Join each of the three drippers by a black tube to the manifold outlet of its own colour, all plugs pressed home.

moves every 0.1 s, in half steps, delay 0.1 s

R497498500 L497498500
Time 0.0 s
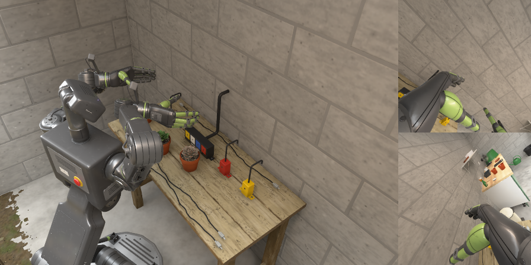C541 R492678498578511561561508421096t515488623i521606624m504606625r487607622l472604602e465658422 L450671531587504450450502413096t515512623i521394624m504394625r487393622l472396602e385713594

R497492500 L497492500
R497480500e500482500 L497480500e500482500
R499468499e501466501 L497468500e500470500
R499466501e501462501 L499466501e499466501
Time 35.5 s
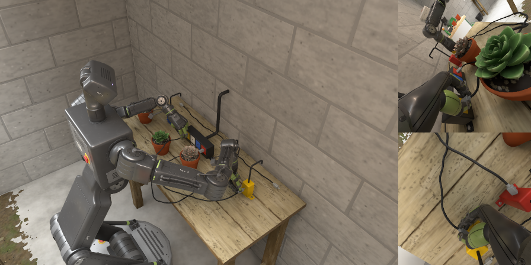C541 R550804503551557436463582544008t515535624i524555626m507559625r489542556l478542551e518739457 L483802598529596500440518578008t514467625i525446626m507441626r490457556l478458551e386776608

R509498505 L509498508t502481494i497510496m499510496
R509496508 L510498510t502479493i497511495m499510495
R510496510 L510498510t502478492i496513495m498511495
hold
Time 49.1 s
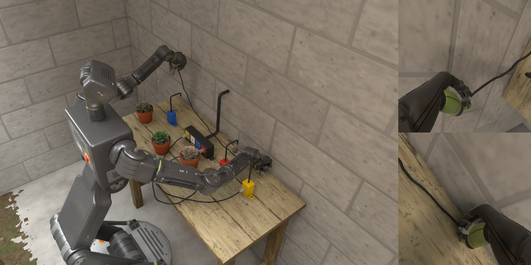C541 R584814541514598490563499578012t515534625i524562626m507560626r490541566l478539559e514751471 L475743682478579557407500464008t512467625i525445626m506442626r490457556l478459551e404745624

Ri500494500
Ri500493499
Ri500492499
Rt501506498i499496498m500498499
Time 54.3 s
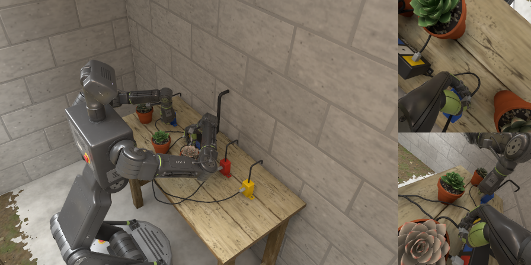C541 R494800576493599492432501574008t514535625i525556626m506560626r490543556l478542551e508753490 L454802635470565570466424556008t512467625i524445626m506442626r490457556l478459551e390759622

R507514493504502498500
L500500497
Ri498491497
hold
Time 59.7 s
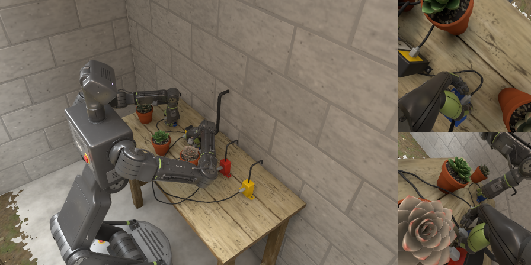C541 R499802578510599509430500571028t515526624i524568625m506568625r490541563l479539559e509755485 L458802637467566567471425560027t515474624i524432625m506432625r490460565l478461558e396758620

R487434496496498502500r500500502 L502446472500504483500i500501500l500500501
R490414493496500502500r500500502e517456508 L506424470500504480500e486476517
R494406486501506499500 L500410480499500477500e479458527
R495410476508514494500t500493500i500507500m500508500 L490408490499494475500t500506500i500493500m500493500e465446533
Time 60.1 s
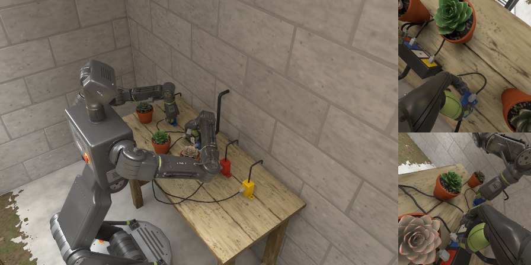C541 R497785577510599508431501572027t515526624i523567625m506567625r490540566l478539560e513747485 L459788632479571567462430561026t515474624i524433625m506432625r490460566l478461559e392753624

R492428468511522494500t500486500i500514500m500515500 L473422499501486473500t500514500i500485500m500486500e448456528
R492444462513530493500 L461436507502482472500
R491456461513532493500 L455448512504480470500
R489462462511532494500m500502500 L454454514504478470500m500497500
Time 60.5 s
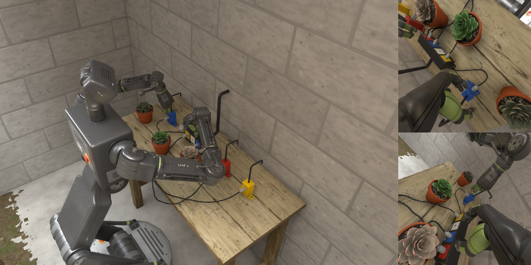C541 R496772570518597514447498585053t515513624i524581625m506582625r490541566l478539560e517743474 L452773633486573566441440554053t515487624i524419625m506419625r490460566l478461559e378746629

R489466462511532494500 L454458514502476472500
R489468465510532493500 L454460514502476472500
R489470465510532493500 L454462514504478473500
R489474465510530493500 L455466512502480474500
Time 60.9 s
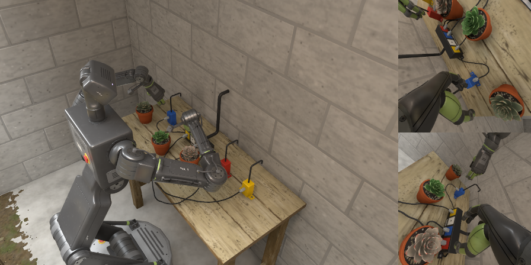C541 R494765563527595516469493595055t515512624i524581625m506582625r490541566l478539560e518742466 L442765637491575566421454541055t515488624i524418625m506418625r490460566l478461559e360740629

R492480470507522496500 L463474509502484480500
R497484480506516497500 L476482505501488487500
R498492490 L490490502501494493500
hold
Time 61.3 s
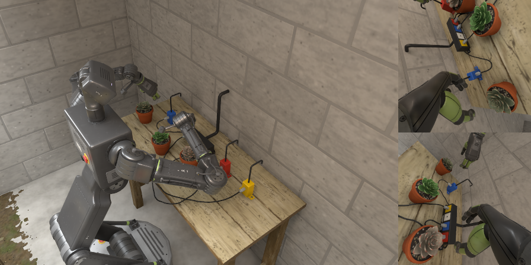C541 R493762559532593517481489598055t515512624i524581625m506582625r490541566l478539560e518742464 L437761638493575566413464533055t515488624i524418625m506418625r490460566l478461559e349734627

R501500499500500500500
R500498497
hold
hold
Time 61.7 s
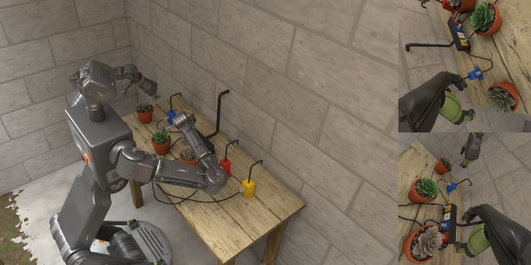C541 R493762559532593517481489598055t515512624i524581625m506582625r490541566l478539560e518742464 L437761638494575566413464533055t515488624i524418625m506418625r490460566l478461559e349734627

R498498496 L498496496
R500500494 L500496494
hold
hold
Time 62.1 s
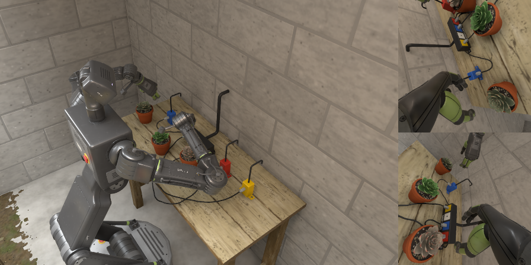C541 R493762558532593517481489598055t515512624i524581625m506582625r490541566l478539560e517742464 L437761638493575566413463533055t515488624i524418625m506418625r490460566l478461559e349734627

hold
hold
hold
hold
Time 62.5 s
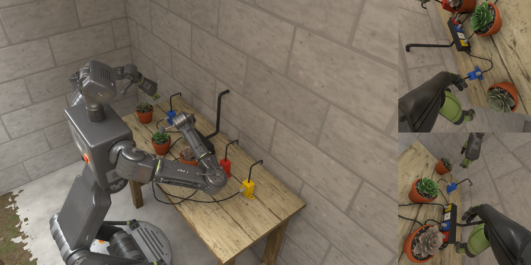C541 R493762558532593517481489598055t515512624i524581625m506582625r490541566l478539560e517742464 L437761638494575566413463533055t515488624i524418625m506418625r490460566l478461559e349734627

hold
hold
hold
hold
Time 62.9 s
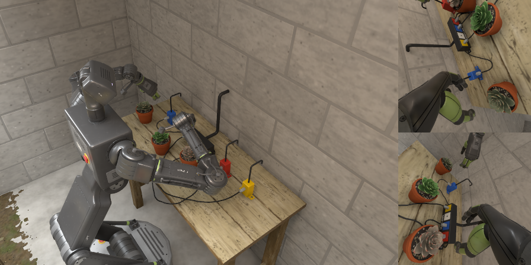C541 R493762558532593517481489598055t515512624i524581625m506582625r490541566l478539560e517742464 L437761638494575566413463533055t515488624i524418625m506418625r490460566l478461559e349734627

done
